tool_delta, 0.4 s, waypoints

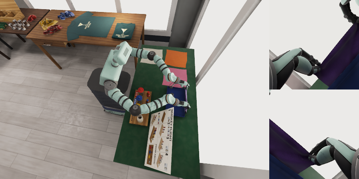R 387 1020 373, 50 85 -16, 81 -53 -25, 0, tips 14 34 103, 17 45 105, 4 46 104. L 425 1021 563, 50 85 -16, -81 52 26, 0, tips 14 -31 104, 22 -40 105, 4 -39 105. Base. Camera 1129, -5 87 49, 100 6 0

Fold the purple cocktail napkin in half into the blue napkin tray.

R497476498504500500500t501511496i500492497m500496498 L501524498496500500500t500484494i494511495m500505497 B500500500
